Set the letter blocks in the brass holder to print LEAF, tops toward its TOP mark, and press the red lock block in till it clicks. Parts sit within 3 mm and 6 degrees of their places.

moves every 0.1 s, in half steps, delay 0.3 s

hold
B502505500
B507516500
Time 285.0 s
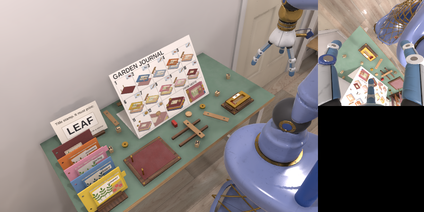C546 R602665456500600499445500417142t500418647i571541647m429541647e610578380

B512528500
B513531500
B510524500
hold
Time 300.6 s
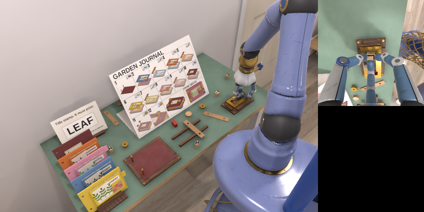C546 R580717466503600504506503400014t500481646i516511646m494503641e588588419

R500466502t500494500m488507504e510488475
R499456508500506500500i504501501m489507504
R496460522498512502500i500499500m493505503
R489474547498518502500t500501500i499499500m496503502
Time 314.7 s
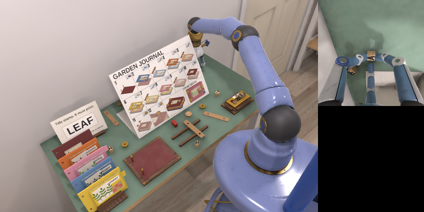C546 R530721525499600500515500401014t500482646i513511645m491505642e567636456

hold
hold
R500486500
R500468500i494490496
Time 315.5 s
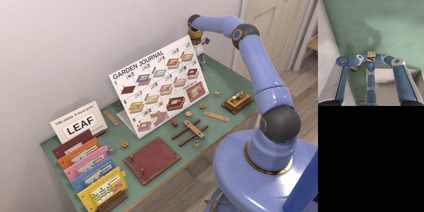C546 R531713525500600500515500401013t500482646i514510646m493504642e567633455

R562472464496500496500i495489495
R581486450496500494500
R588496434494500494500e570436465
R581500420492500495500e563438458
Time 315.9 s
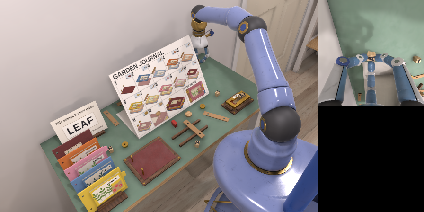C546 R541705519502600498515498401013t500482646i514510646m493504642e574623452

R572502403491500493500e551434448
R561500390491500493500
R552500380491502493500
R548500378491502493500
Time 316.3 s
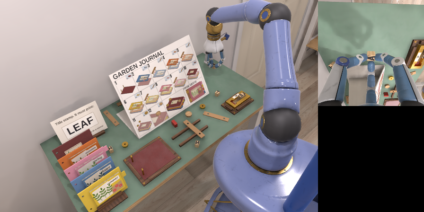C546 R556705504506600495514494401013t500482646i515509646m493504642e587608442

R544502385492500495500
R541506393494500494500
R534514411
R525518430496500498500
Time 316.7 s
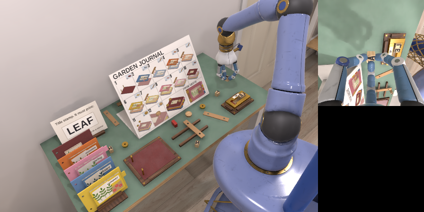C546 R567705476511599490513489402013t500482646i515509646m493504642e591594428

R517518453
R512514471
R507508485
R502502496
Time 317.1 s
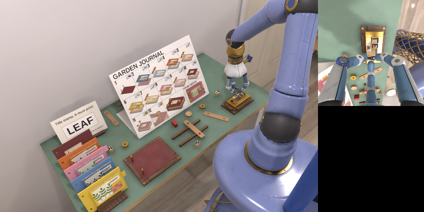C546 R572708463512599489513487402013t500482646i515509646m493504642e592589420

hold
hold
hold
hold
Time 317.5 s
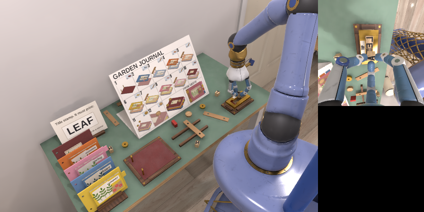C546 R573709461512599488513487402013t500482646i515509646m493504642e592589419

hold
R502506502498498500500
R502514502496496502500
R502518502
R502516500
R500512500
R500510500
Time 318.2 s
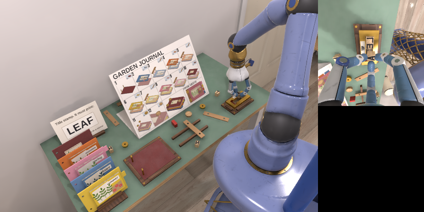C546 R573712462511598487515485402013t500482646i515509646m493504642e593591422

R498506502
R498504502
R496502504
R496502504
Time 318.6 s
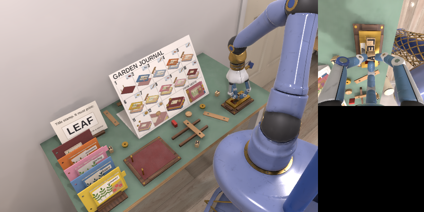C546 R573714462511598487515485402013t500482646i515509646m493504642e593592424

R500504502504500504500
R504506500511500507500
R506506498515500511500
R506506498515500511500
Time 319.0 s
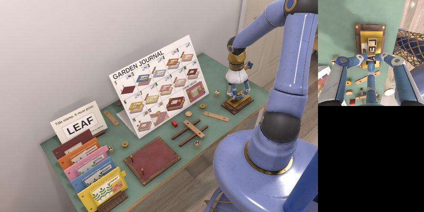C546 R573715462511599487515485402013t500482646i516509646m493504642e593592424

R506508498513500511500
R506506498511500509500
R504504498
hold
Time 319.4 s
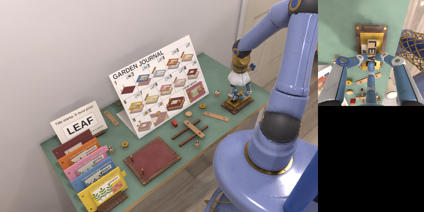C546 R574716462504600497516496401013t500482646i516509646m493504642e595590420

hold
hold
Rt500503499i497495498
R502502502t500501500i499500500
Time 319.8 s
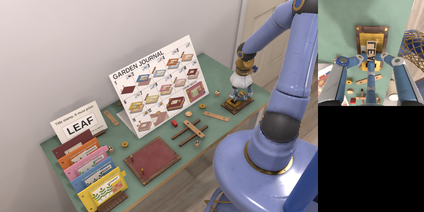C546 R574717462500600500516500401013t500482646i515509645m493504642e596589419

Rt500499500i501500500m499501500
Rt500498500i502500500m498501500
R500500500t500497500i503500500m497502500
R500496500t500497500i504501500m497502500
R500482500t500494501i506502501m491505503
R498466504500504500500m490505504
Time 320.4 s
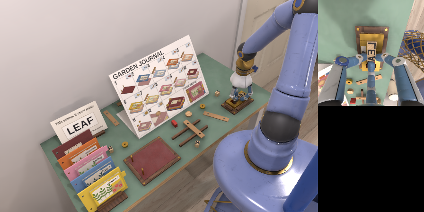C546 R574717462501600500516500401017t500480646i516511645m492505642e596589419

R491458519502514502500i503501501m490505504
R482462535502528506500
R472474558501546510500m496502501
R467488572501560512500
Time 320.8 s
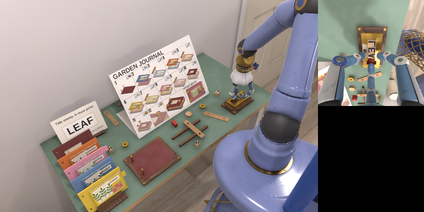C546 R573710465500600501509501400032t500475647i522513646m481511645e596587415

R463496579501568514500m498501501
R463498577499572516500
R463500575497576518500
R467502572497578518500
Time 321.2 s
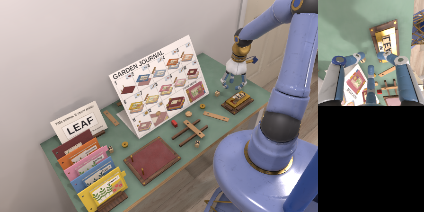C546 R566707480492600503464500407035t500474647i522513647m478512646e594590421

R467502568495580520500
R468500566493578520500
R468500566490578523500
R468500564488578523500
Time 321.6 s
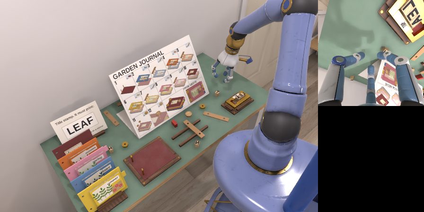C546 R559707493483598507424491435035t500474647i522513647m478513647e592596429

R468502562486576523500
R468502562484576523500
R468500564482576525500
R468500564482574525500
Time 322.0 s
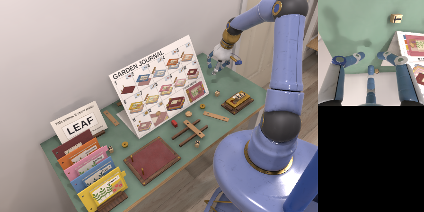C546 R551708509471595512404472495035t500474647i522513647m478513647e588602436

R466500564480572527500
R464500565478572528500
R463500569476570528500
R460502567474566528500
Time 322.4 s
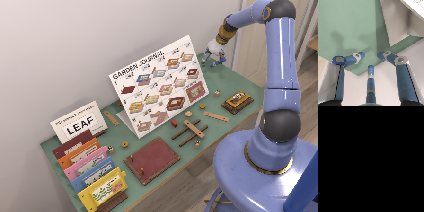C546 R544708521462591515419460543035t500474647i522513647m478513647e585609443

R458502561476558526500
R457502549479550521500
R456502525483542517500
R456502501485534515500
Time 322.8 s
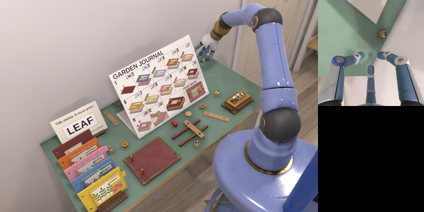C546 R536708535454587519458460582035t500474647i522513647m478513647e579620451

R462508478487528515500
R472512468489524513500
R480514473493518509500
R487512483494510504500
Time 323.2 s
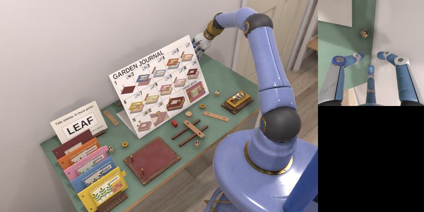C546 R527709537449583521486468594035t500474647i522513647m478513647e575622452

R493506492
hold
hold
R500500500
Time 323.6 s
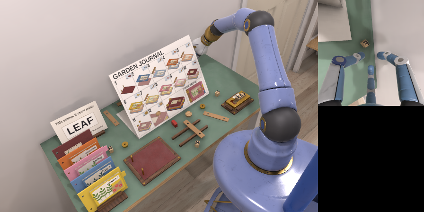C546 R523711533448582522496472596035t500474647i522513647m478513647e575620450

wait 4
R496502496
R491506493
R485512489500496500500
R481516485500494500500
R477520484500490500500
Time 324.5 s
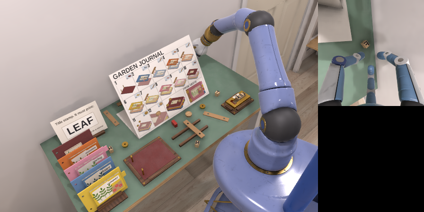C546 R522712532448582522496471596035t500474647i522513647m478513647e574620450

R475520484500488502500
R475520492500492502500
R478520497
R482516501
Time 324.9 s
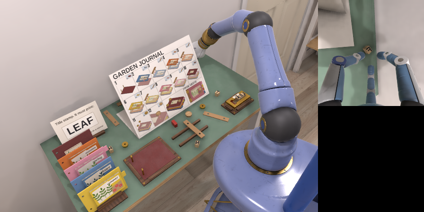C546 R518716529446582519490471595035t500474647i522513647m478513647e574622451

R486514505
R490508505
R494506502
R498502500
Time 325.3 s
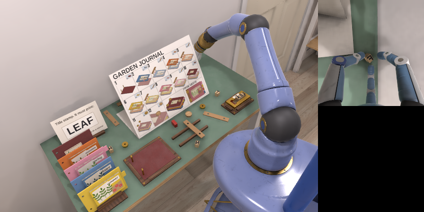C546 R514719529445582518488471595035t500474647i522513647m478513647e571625453

hold
hold
R500500500t500506500i495497500m505497500
Rt500511500i490495500m510494500
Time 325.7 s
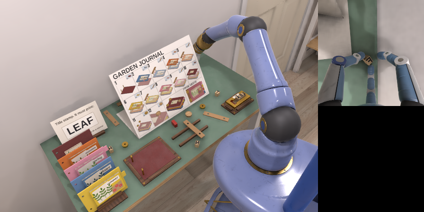C546 R513720529445582518489471595035t500474647i522513647m478513647e571626453

Rt500503499i496498499m504498499
Rt500506497i491495496m509495496
Rt500509495i490494494m511493493
Rt500509497m510493495
Rm507492496
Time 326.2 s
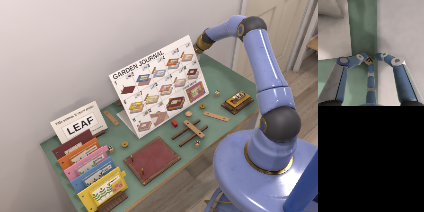C546 R513720529445582518489471595021t500481646i515509646m484510646e571626453

Ri498499500
Ri499500500m505490496
hold
hold
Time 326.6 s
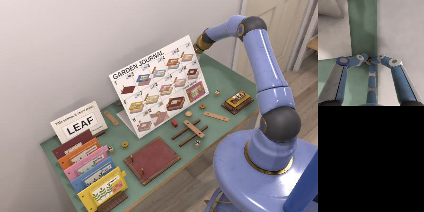C546 R513720529445582518489471595012t500483646i507504642m487511645e571626453

R506492498
R516484497
R528474500
R538466505m505489496
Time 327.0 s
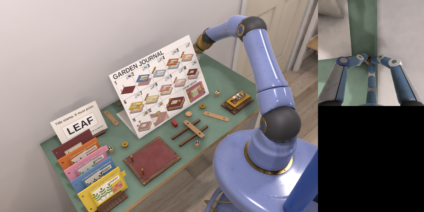C546 R513720529445582518489471595012t500482646i506504642m486510645e571626453

R549462515498502498500
R560462524494508496500
R571468519487520491500
R578472505483532487500
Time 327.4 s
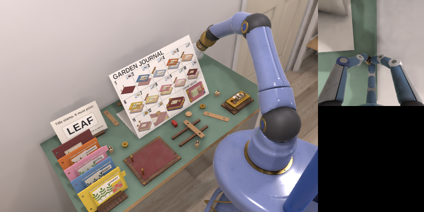C546 R521713530446582518489471595013t500482646i506504642m485510646e575622451

R581474486479542483500
R584478470477552480500
R575486453478558477500
R564490440482562477500
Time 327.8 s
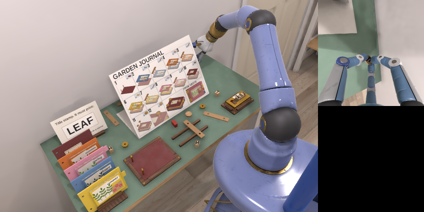C546 R538707531457588519508483598013t500482646i506504642m485509646e575615448

R549494430484564477500
R541498425486566477500
R535500421492568476500
R531500420496568476500
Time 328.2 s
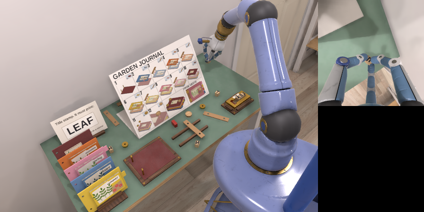C546 R553705520480596521549491587013t500482646i506504642m485509646e568603437

R527500418501568478500
R523502418504568478500
R520502416508568477500
R520502412512566477500
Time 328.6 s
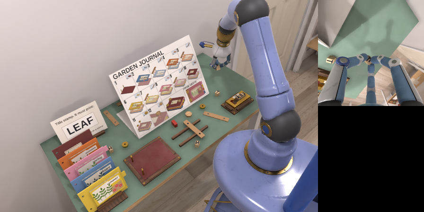C546 R559705505502597522579485559013t500482646i506504642m485509646e554595424

R520502408516564477500t501508496m505490496
R520504408521562479500
R520506410521554481500
R518508415521546483500
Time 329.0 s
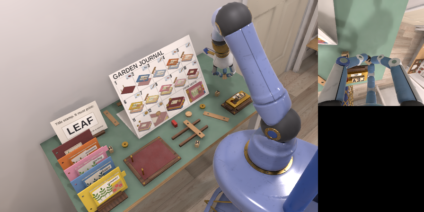C546 R565705485530593523594468508013t500482646i506504642m485509646e536595409

R517510427517536485500
R516512439513526489500
R513512457509518491500
R508510471506510494500
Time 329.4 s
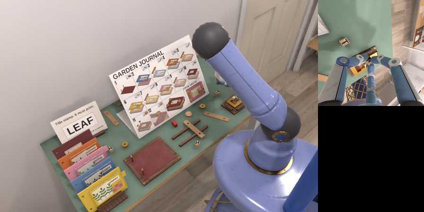C546 R570706467547585523587459472013t500483646i506504642m484509646e521601393

R503504486
R502502496500502500500
R500500500500502500500
hold
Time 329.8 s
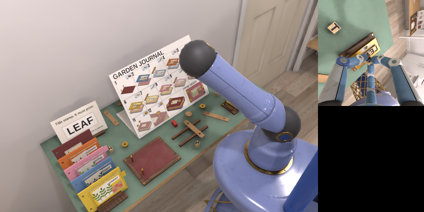C546 R572708461553582523582458462013t500483646i506504642m484509646e516605387

hold
hold
hold
hold
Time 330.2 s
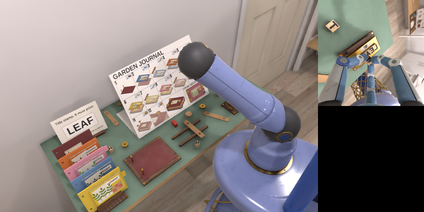C546 R572708461553582523582458461013t500483646i506504642m484509646e516605387

R498500500502498498500
R494500498504496496500
R494506498504496498500
R498514500
R502518500
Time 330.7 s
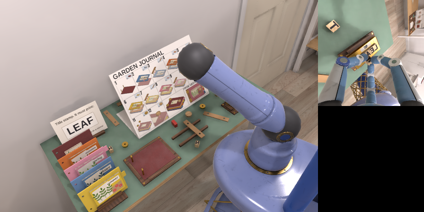C546 R571708461554580525582457462013t500483646i506504642m484509646e514606386

R500516500
R500512500
R500510502
R500506502
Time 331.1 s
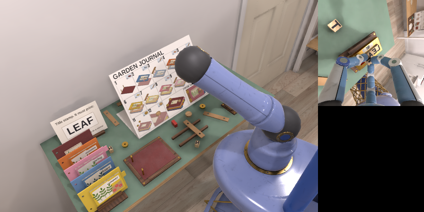C546 R571712461554580526582457462013t500483646i506504642m484509646e513608387

R498504502
R496502504
R496502504
R500502502506500504500
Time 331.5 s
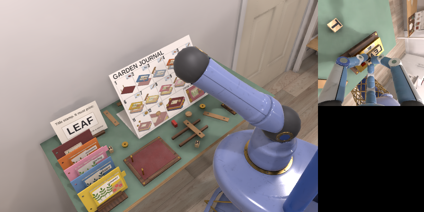C546 R571713461554580526582457462013t500483646i506504642m484509646e513609388

R502506500511500509500
R504508498515500511500
R506508498515500511500m507489495
R506506498513500511500
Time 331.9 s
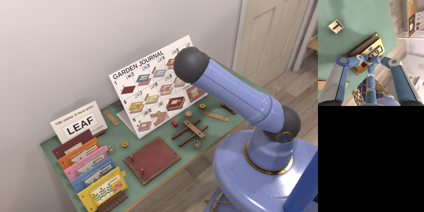C546 R571714461552581528583461461013t500483645i506504642m484510646e513608388

R508506499511500509500
hold
hold
hold
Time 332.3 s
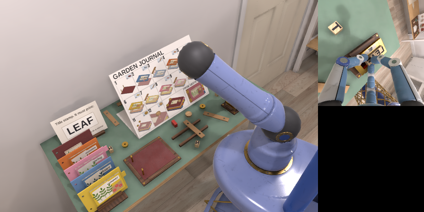C546 R572715461545581536586471457013t500483645i506504642m484509646e516605389

R500502500t500503499m504495498
R500504500t500501500m501500500
R500502500t500499500i501501500m499500500
Rt500498500i502501500m498500500
R502500500t500497500i503502500m497500500
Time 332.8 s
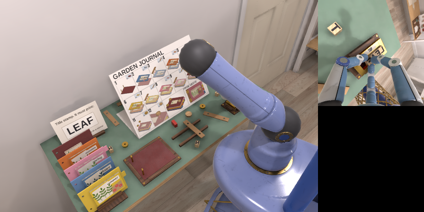C546 R572715461545581537586472457013t500483645i506504642m484511646e517605389

R502496500t500496500i503502500m497500500
R500484500t500488501i512507503m490503500
R498470500500498498500t500488501i514508504m490504500
R490466497492486495500t500492501i513507504m494503501
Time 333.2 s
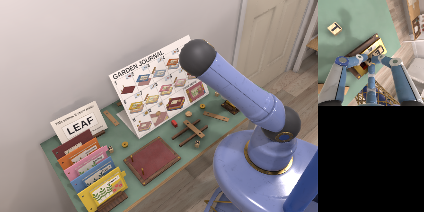C546 R572715461545581536586471457020t500480645i509506642m481511646e517605389

R481468493483472491500i509504503
R467478488473458486500e528470474
R455488483467446482500i503501501e529470480
R453494481463436480500e531472488
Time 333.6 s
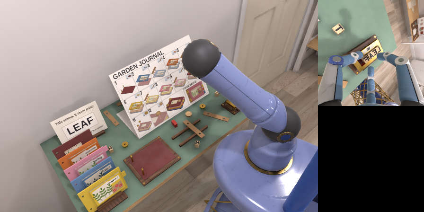C546 R569708460544583536589465473043t500470646i524514646m474515647e520600383

R453498483460432479500i501501500e534472498
R455500485461430481500e539472507
R457500485463430482500e539470513
R459500485463428482500e541472517
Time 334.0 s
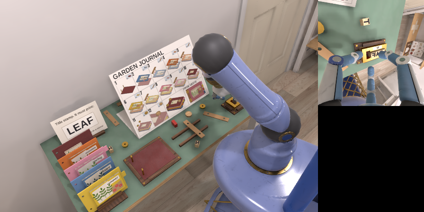C546 R560707456540585533586452520044t500469646i525514647m474515647e526594380

R463500486463428484500e542476521
R463500486465428484500e540478523
R463500486467428486500e538480524
R465500486467426486500
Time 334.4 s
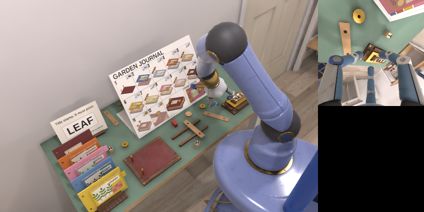C546 R550707453535589528549457576044t500469646i526515647m474515647e534589383

R465500486467424488500
R465500488467424488500
R465500488469424490500
R467500488471424490500
